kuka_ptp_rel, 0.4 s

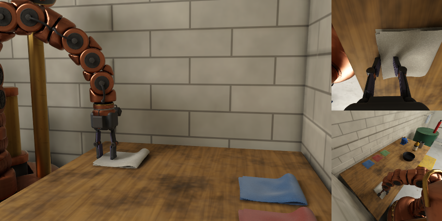R joints -64 1 3 30 -7 19 -66, 217 322 19, 2 2 -100, 72 69 3, 33. Torso joints 446. Camera 1121 -24 297, -84 52 -15, 53 85 0

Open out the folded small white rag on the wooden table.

PTP_REL {A1 0.23, A2 0.29, A3 0.09, A4 -0.35, A5 -0.22, A6 0.19, A7 -0.23}
GRIP(16.5)
